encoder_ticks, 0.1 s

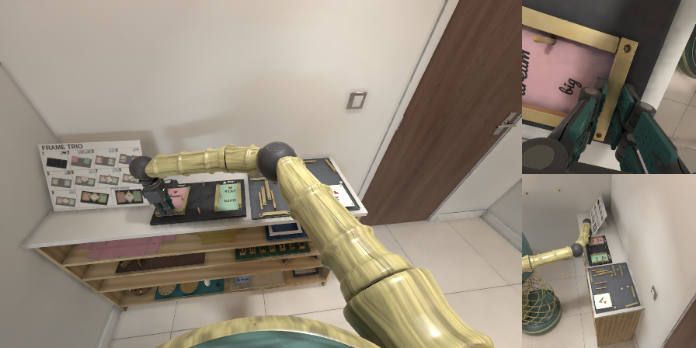R joints 87 -6 79 68 91 82 -13, 739 305 49, 0 -5 -100, -100 3 0, 15. Torso joints 711. Base. Head -9 40. Camera 134 -13 719, 75 -11 -65, -15 -99 0
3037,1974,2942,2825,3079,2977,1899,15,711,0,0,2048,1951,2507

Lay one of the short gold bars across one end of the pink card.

3035,1973,2941,2822,3078,2975,1897,0,711,0,0,2048,1952,2507
